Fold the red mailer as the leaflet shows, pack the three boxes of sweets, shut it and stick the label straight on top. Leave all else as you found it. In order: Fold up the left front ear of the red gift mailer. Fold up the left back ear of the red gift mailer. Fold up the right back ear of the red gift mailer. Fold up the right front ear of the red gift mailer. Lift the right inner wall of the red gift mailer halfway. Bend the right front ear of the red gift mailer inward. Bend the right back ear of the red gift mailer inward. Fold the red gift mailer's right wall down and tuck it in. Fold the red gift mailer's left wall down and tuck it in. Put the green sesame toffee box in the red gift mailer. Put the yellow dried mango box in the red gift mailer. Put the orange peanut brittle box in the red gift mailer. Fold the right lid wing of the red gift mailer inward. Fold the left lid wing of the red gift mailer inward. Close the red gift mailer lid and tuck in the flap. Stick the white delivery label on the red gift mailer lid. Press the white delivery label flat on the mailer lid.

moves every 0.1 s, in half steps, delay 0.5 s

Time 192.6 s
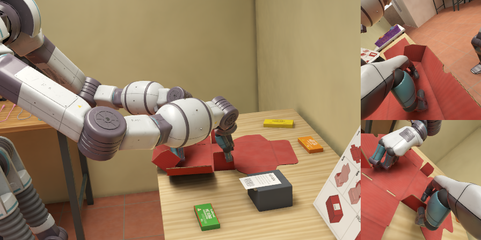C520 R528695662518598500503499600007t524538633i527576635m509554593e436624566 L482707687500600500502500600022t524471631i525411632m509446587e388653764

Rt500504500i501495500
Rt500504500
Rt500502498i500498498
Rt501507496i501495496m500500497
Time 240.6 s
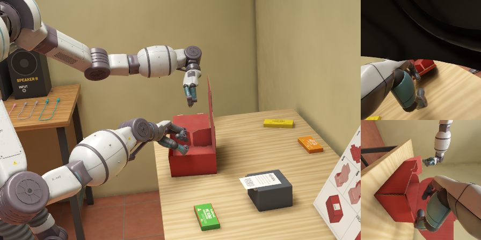C520 R492678661582557510501481598019t524531633i525586635m508554593e384654539 L498681775500597474501526596016t524467633i526416635m509445593e398628787

hold
R500500500502500500500 L498500500
hold
hold
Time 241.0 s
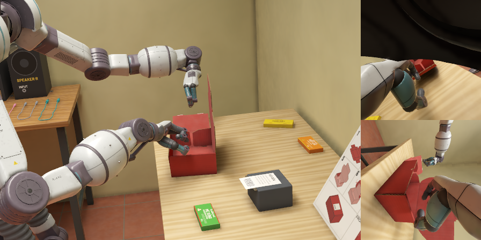C520 R493678662582557510501481598019t524531633i525586635m508554593e383654539 L498682775500597474501526596016t524467633i526416635m509445593e398628787

L500500500
hold
R500502500t500501500i500499500
R500518490
R500540478500498500500t500503499i500497499m500500498
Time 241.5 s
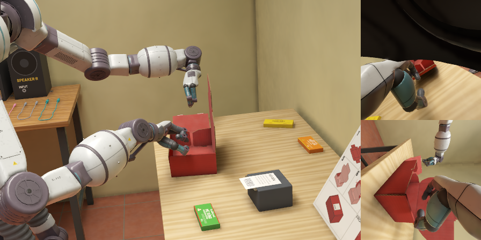C520 R492678662582556510501481598019t524531633i525586635m508554593e383654539 L498682775500597474501526597016t524467633i526416635m509445593e397628787

R499556480t500502500i500499500m501500500
R500560490i500498500m500500499
R500542498t500499501i500500501m500500501
R500518500t501500500i500499500
Rt501500500i500501500
